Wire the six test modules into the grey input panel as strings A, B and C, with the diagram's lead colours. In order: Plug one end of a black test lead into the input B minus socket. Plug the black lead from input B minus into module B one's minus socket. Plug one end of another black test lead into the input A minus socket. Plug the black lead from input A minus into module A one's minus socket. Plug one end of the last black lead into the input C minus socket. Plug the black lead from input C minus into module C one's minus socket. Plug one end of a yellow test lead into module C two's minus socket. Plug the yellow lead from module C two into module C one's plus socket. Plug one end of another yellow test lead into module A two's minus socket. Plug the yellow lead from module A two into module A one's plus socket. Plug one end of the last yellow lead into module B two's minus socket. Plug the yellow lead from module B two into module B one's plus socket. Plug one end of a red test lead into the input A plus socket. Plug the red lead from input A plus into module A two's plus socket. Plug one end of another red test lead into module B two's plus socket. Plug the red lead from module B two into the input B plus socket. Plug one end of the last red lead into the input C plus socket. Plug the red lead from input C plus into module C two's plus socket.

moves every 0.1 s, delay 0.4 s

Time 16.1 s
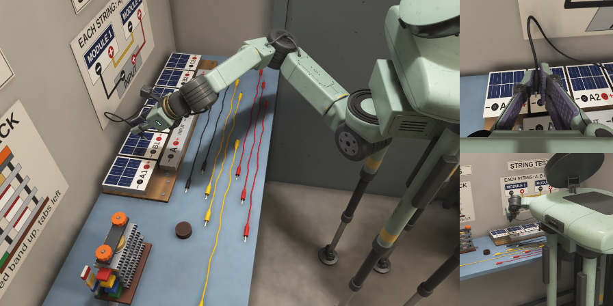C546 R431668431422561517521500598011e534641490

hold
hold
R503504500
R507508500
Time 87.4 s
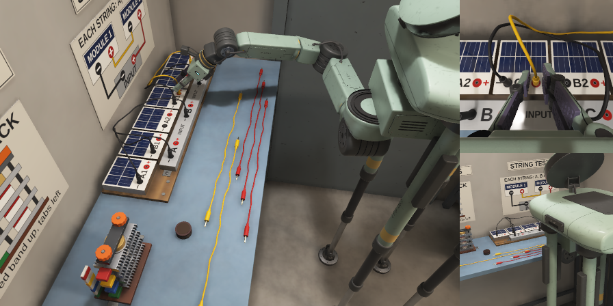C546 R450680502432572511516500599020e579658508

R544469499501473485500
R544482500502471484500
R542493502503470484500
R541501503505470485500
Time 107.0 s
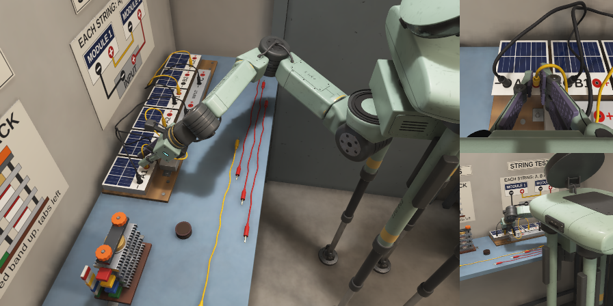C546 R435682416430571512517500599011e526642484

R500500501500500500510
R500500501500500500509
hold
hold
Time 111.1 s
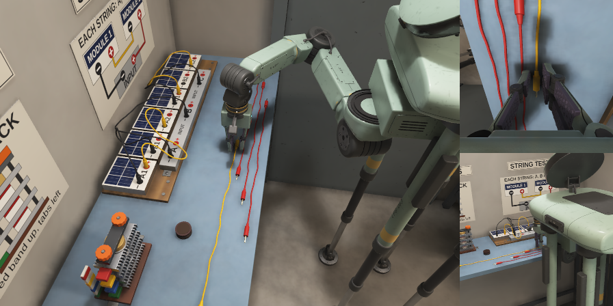C546 R500694443500600500401500516020e565645505

hold
R499498500
R498485503498505501500
R496469506496510501500
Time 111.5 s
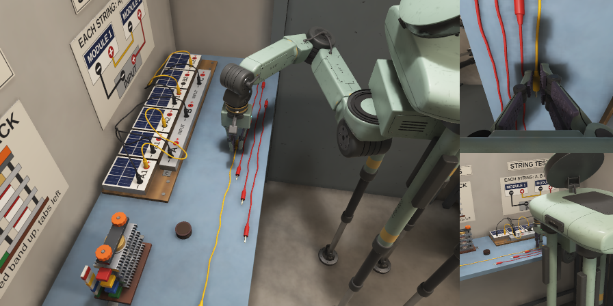C546 R500694443500600500401500516011e565645505

R494452509494517502500
R491444512492520502500
R486441519490524504500
R482445526489526506500
R475453536488527508500
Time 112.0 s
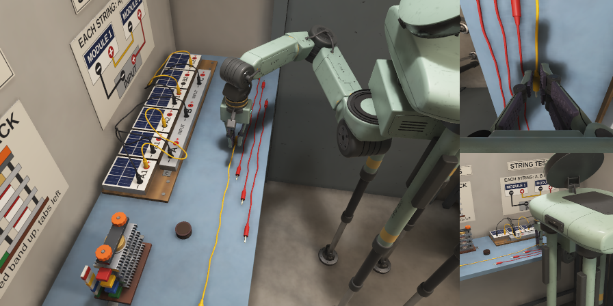C546 R499686444499600496403500525011e567641505

R469463544488528510500
R464478550488527512500
R462488554490525513500
R461496556491524514500
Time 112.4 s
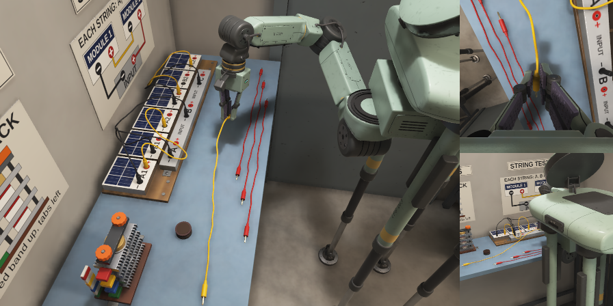C546 R494665451491599486415500552011e572636504

R460499557493524515500
R460501557494523516500
R461501557495523516500
R460504559496525517500
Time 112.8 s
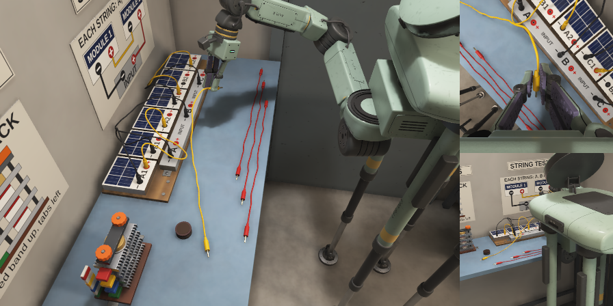C546 R480654470470592476439501579011e577638505

R461508557497525517500
R464519552499524517500
R470529544501523516500
R478538533501520514500
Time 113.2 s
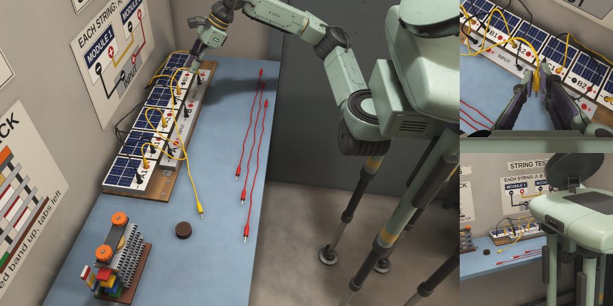C546 R464654492445581481468501595011e578645507

R487538519501514510500
R494533508501509506500
R497526503501506504500
R499514500501503502500
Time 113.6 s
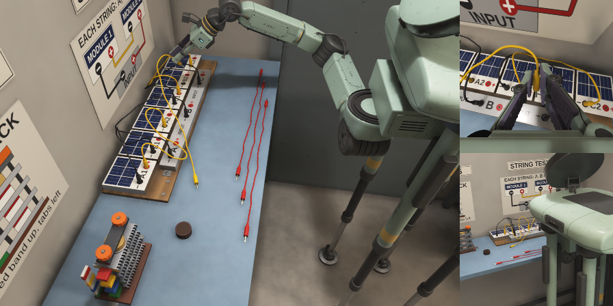C546 R449660513425566500501500600011e579653508

hold
hold
hold
R504505500
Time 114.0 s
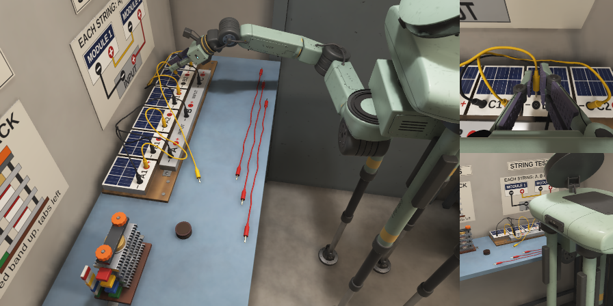C546 R445673518419558513516500599011e582662509

R508509499
R508511499
R505509499
R502507499
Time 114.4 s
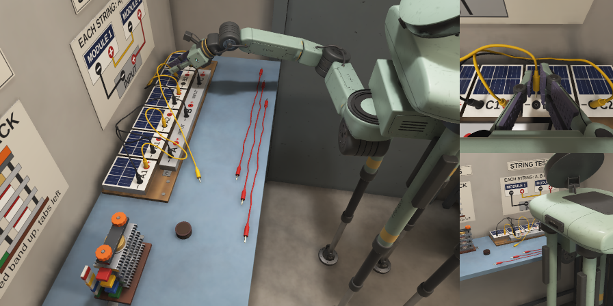C546 R445674518419557514517500599011e582662509

R501506500
R501505500
R501505500
R501504500500500498500
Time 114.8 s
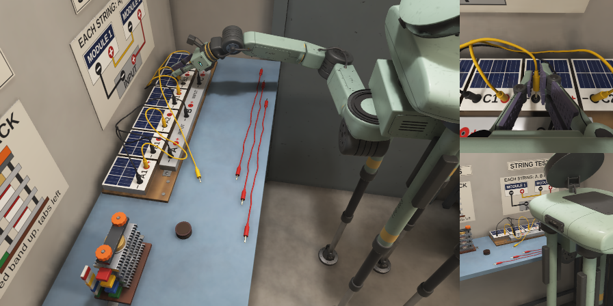C546 R448678518419557514517500599011e585665509

R502503500499500496500
R504502499499501494500
R506501499498501494500
R507501499498500493500
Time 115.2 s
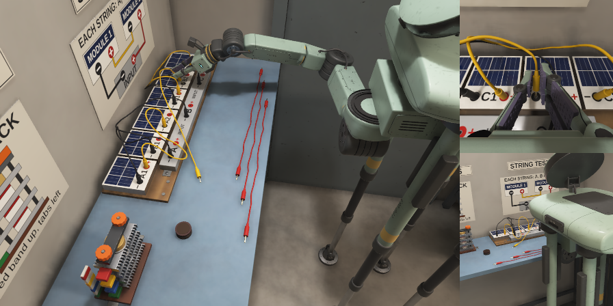C546 R448680518419557514516500599011e586666509

R506501499498500492490
R506501499499500492500
R505501498499500493500
R505502499499500494500
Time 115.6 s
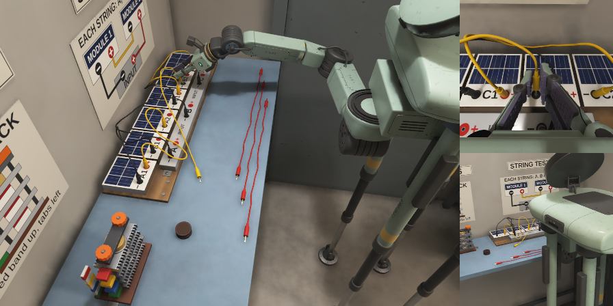C546 R449679518422561514517500599012e585663509

R504502499499500495500
hold
R502501500
hold
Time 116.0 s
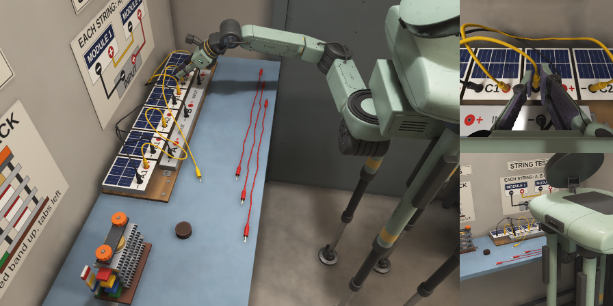C546 R451679517429569512517500599011e583658509

hold
hold
R501505500
R501510500
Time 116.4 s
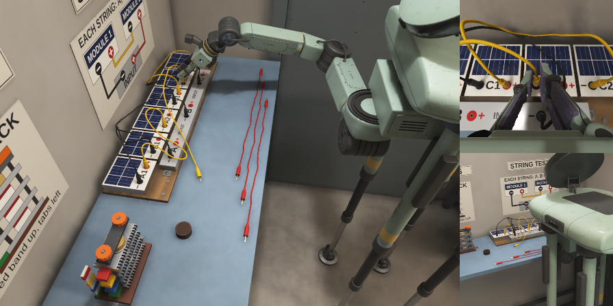C546 R452679517431571512516500599011e582657508

R501514500
R501515501
R500515501
R500517501
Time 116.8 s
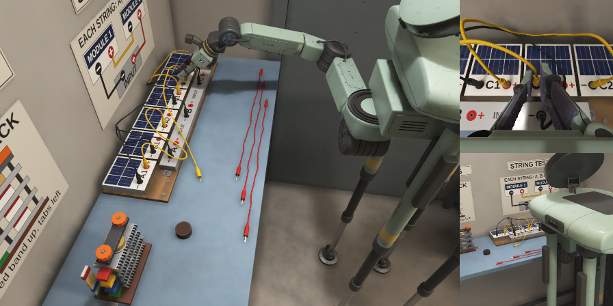C546 R452680517431571512516500599011e582658509

hold
hold
R500509501
R500504501
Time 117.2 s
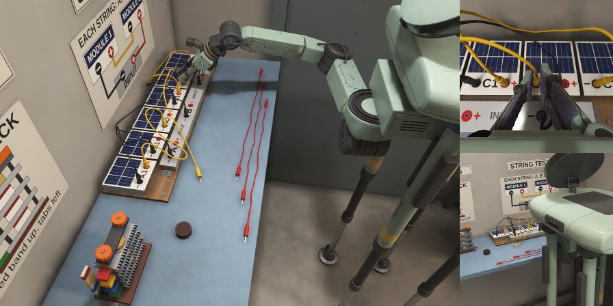C546 R452682517430570512516500599011e583659509

R500502501
R500500501
R500499501
hold
hold
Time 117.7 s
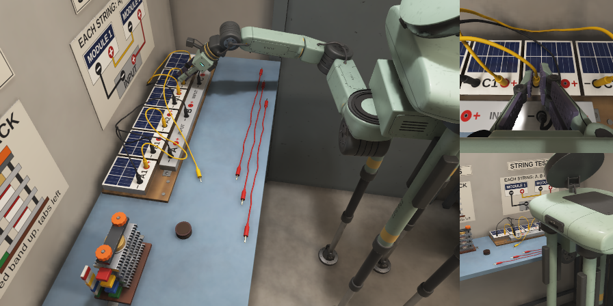C546 R452682517430571511516500599011e583659509

R500499501500501500510
R500499501500501500509
hold
hold
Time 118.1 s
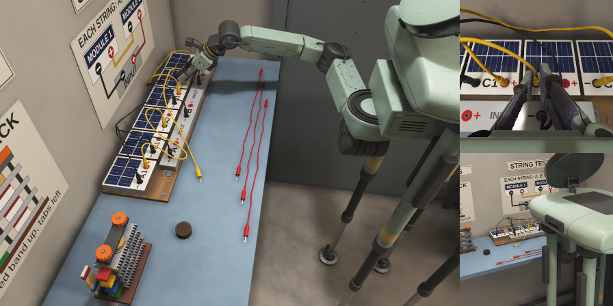C546 R452682517431572511516500599011e582659509

R503493499500500499500
R508479498500501498500
R514462494500503497500
R518451488499505495500
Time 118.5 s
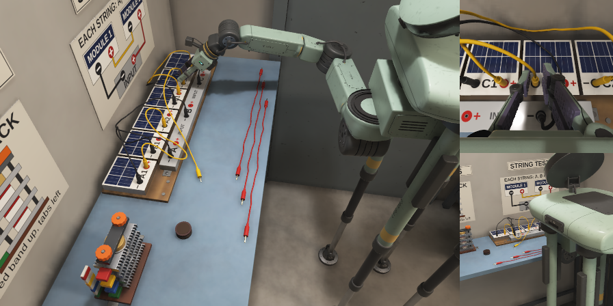C546 R452682517432572512517500599020e582658509

R519447477498508493500
R518452463497511491500
R515463449496513490500
R511478441496515489500e478461487
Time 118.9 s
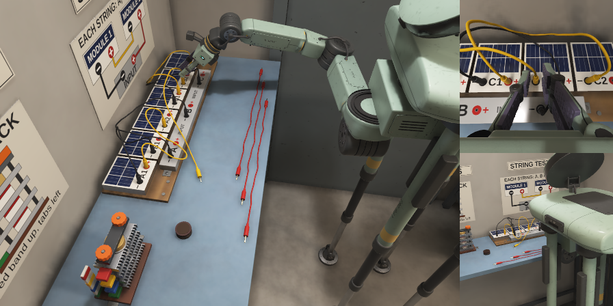C546 R455674516433574513519500598020e583653508

R508489436495516489500e468473488
R506496432494516489500e457487490
R505500431494516489500e453489488
R504502430493516490500
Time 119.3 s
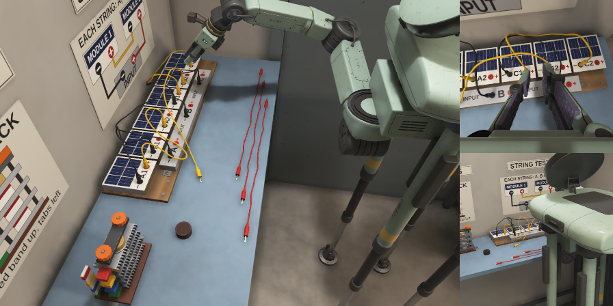C546 R464654500446582520535500594020e579631503

R504501431493516490500
R504501431492516491500
R504502431492516491500
R504504431491516491500
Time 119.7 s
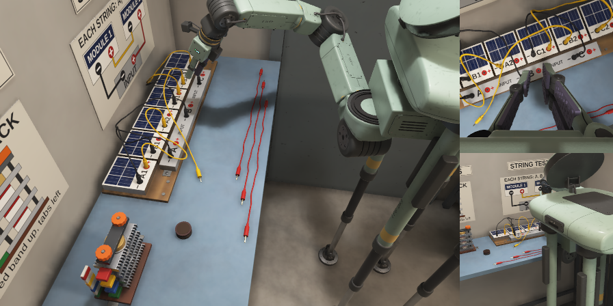C546 R467652473464590524555500583020e563624497

R504510434490517492500e457502478
R504521438489519493500e457517484
R503536448489520493500
R502549461489519494500
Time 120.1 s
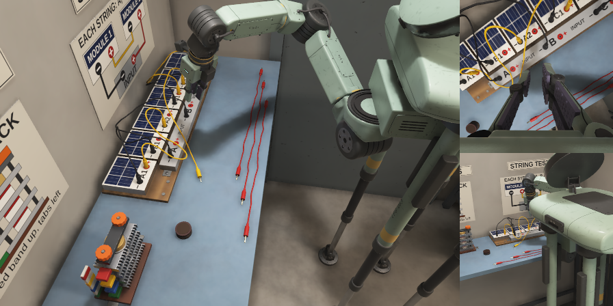C546 R469652445481596521573500569020e547615486

R502552477491516496500
R501549489493513498500
R500540496495510499500
R500530499496507500500
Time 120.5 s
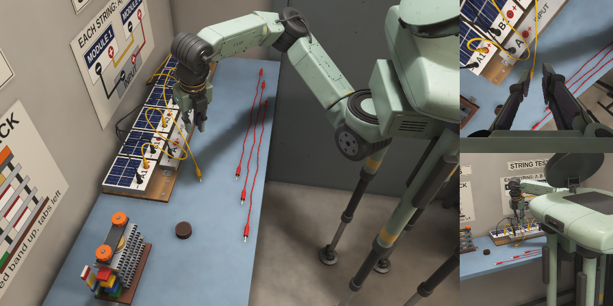C546 R471660423494599511587500550020e535620481

R500519500497504500500
hold
R500502500
R500500500500500500500
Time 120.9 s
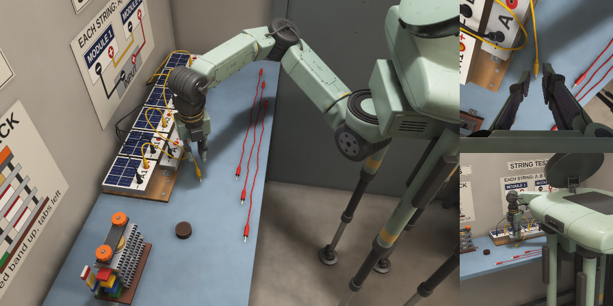C546 R471680417500600503595499532020e531628483

hold
R500503501
R500510503
R499517504e500511505
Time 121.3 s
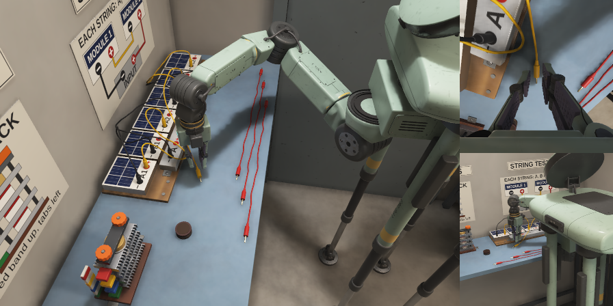C546 R472685417500600500596500529020e531631484

R499520504e499513505
R500518503
R500513502
R500508501
hold
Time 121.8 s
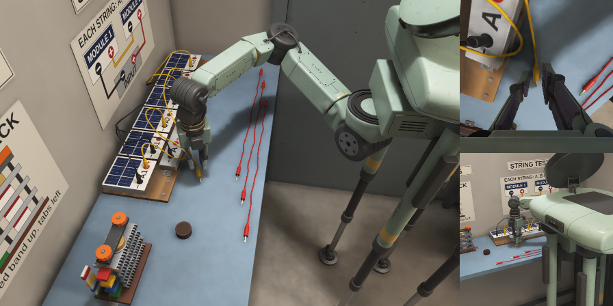C546 R471688418500600500596500529020e531633485

R500501500500499500488
hold
R500500500500500500500
hold
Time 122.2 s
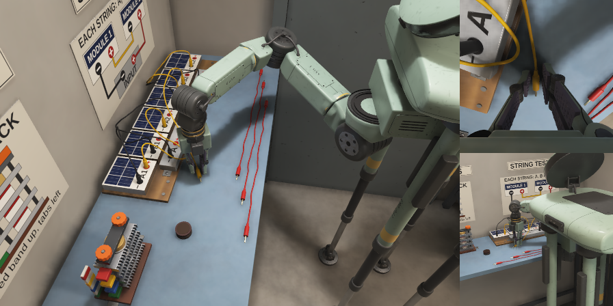C546 R471694419500600500596500529020e531636486

hold
hold
R499491501501498501500
R497477502503495501500
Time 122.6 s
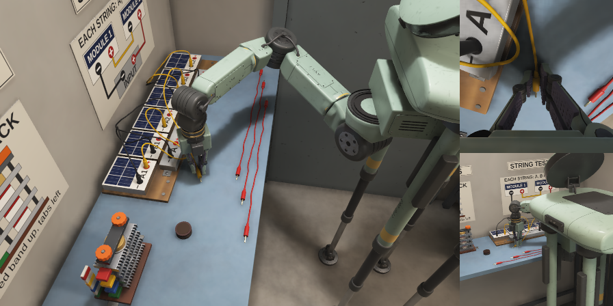C546 R471695419500600500596500529012e531636486

R494460505505491502500
R492447506507487502500
R488441510510483504500
R482440514513480507500
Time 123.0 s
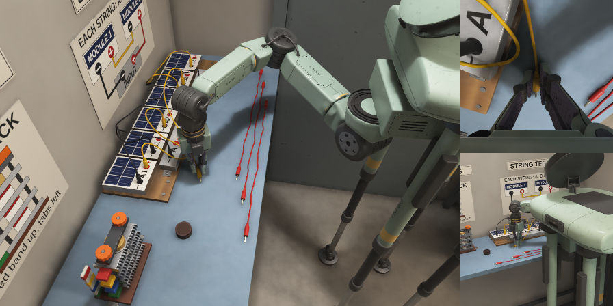C546 R471692419499600501595500531011e531634486

R476447519515477510500
R470458522517476512500
R467472525517476515500e503500502
R464484526517476517500e504515513
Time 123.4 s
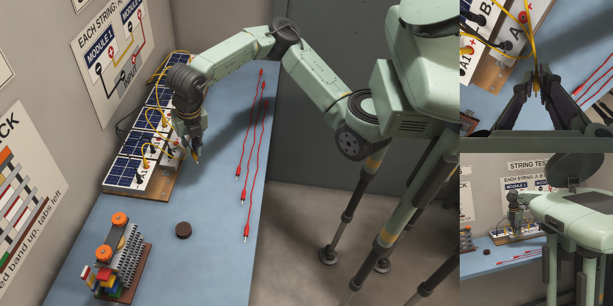C546 R468674421495599509589500546011e532625482

R463495528515476519500e509522521
R463502527513476520500e511533527
R464512526511476522500e517543533
R466524524509477522500e522546533
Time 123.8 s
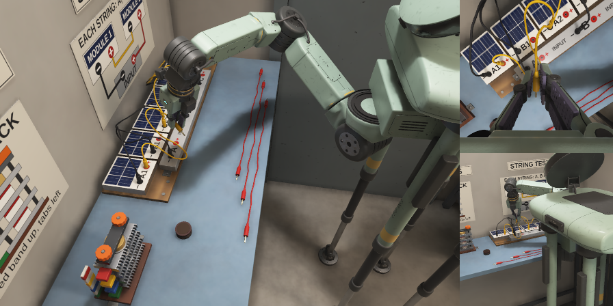C546 R456656429473593525569500572011e533618478

R473534519507480520500e525545530
R483538511504485515500
R491537505502489510500
R497530501501493506500
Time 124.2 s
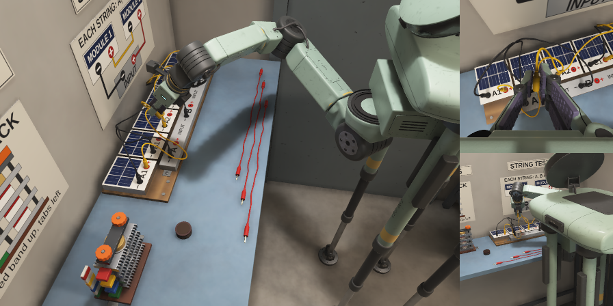C546 R441656440441576527541500591011e537630488

R500520500
R500510500500499501500
R500503500
hold
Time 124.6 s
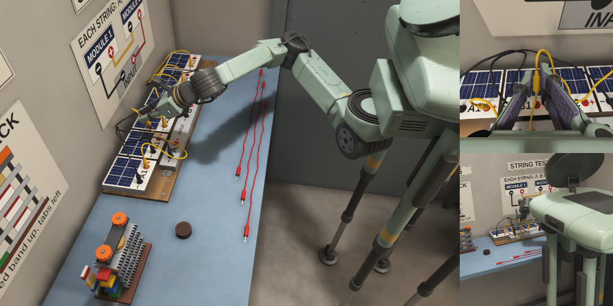C546 R433671446421559515519500598011e546649499

hold
hold
hold
hold
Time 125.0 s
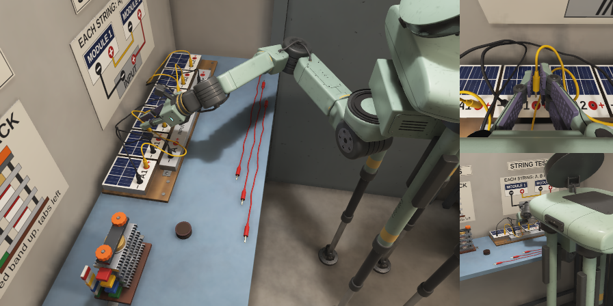C546 R433675446419557514517500599011e547650499

hold
R500500496
R500501492
R501503490
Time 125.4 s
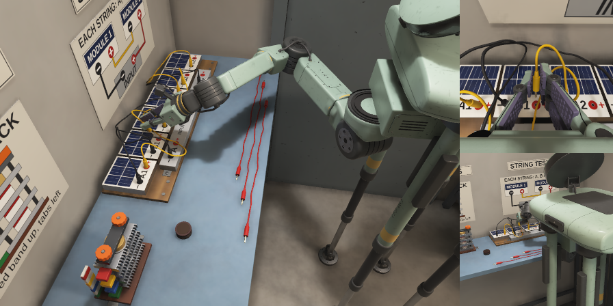C546 R433675446419558514517500599011e547650499

R502505492
R503506495
R503506499
R503504503
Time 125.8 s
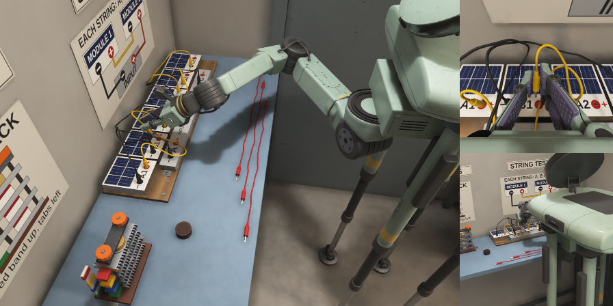C546 R433675444419557514517500599011e546650499

R503502506
R502500508
R502500508
R502500506
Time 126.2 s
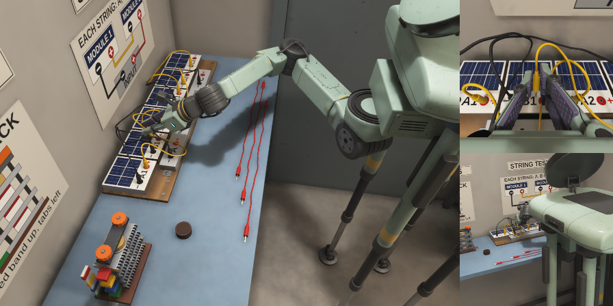C546 R434677442419558514517500599011e545651499

R502501503
R502501501
R502502500
R501503500
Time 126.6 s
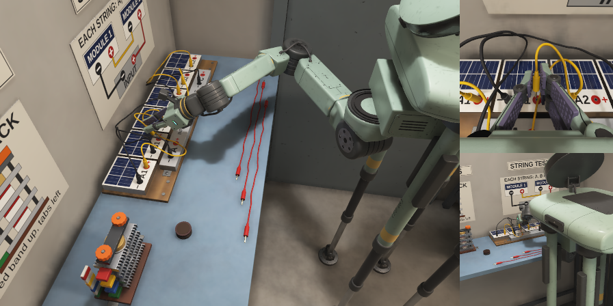C546 R435677445419558514517500599011e547652500

R500505500
R500506500
R501506500
R502503500500500498500
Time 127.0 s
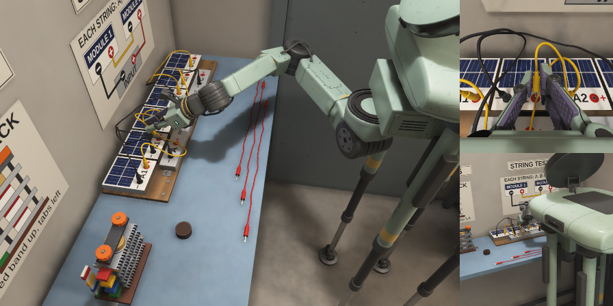C546 R436678445419558514517500599011e549653501

R502500500499500497500
R504500500499500495500
R505499500499500494500
R506499499499500493500
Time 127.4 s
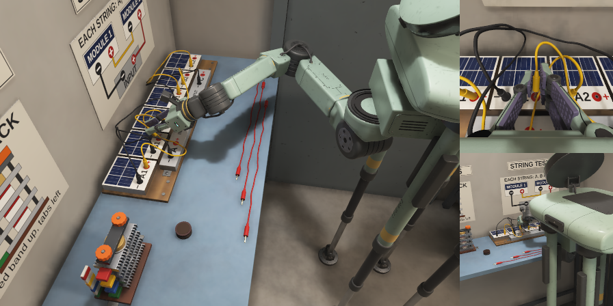C546 R436680445419557514517500599011e549654501

R505499499499500493490
R505500499499500493500
R505500499499500493500
R505500500499500494500
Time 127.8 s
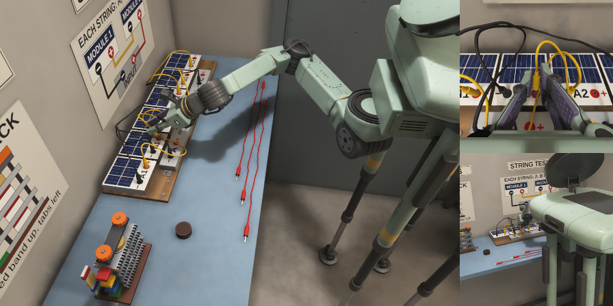C546 R437679445423563513517500599012e548652500

R504501500499500495500
R503501500
hold
hold
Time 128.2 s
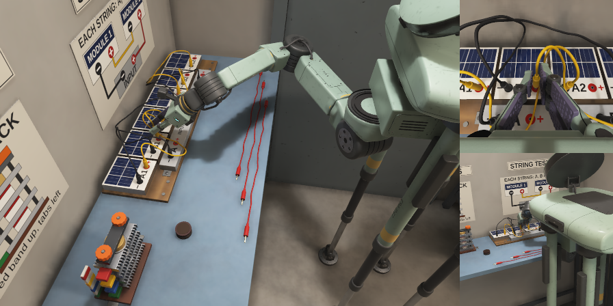C546 R439679445429570512517500599011e547649500

hold
R500505500
R500509500
R500513500
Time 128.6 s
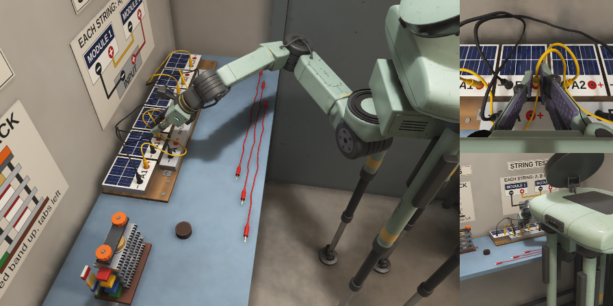C546 R440679445431572511517501599011e547648499

R500515501e500503500
R500516501500500499500
R500517501
hold
hold
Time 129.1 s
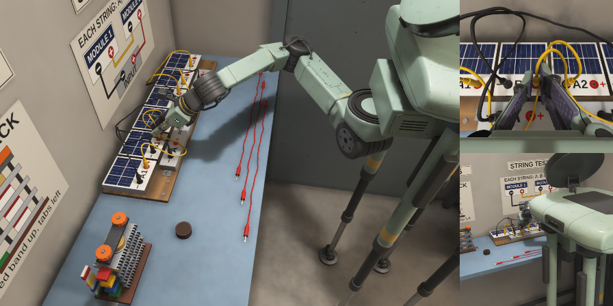C546 R440680444431571512517500599011e547649499

R500508501
R500504501
R500501501
R500499501
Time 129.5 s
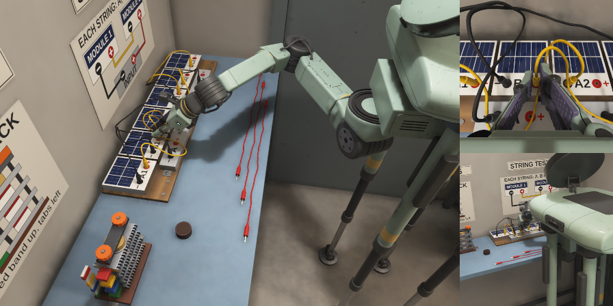C546 R440682444430570512517500599011e547649500

hold
R500498501
hold
hold
